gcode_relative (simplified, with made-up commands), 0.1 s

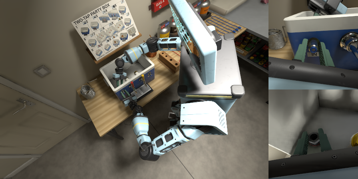R 581 -16 160, 1 67 -74, -58 -60 -55, 26. L 533 31 161, 73 -69 -2, -66 -69 -29, 29. Base. Camera 199 438 1079, 24 -42 -87, -96 -21 -16

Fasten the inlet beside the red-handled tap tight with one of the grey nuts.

T1 G91 G1 X0.0 Y0.0 Z0.0 A0.0 B0.0 C0.0 S0.0
T2 G91 G1 X0.0 Y0.0 Z0.0 A-8.7 B8.4 C-0.5 S28.9
